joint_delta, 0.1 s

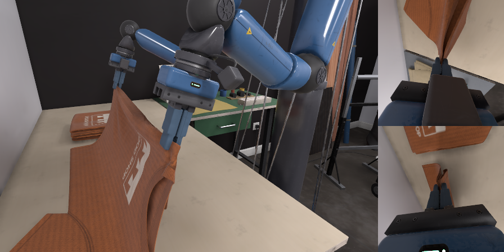R joints 16 14 104 5 -99 -104, 557 -330 1053, 33 0 -95, -95 0 -33, 7. L joints 8 12 107 3 -99 -97, 557 271 1052, 33 0 -94, -94 -1 -33, 6. Torso joints 830. Base. Camera 681 602 1214, -41 -84 -35, -90 44 0

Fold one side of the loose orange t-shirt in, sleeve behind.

R500506498503499501501 L498505501498500502501 B500500500
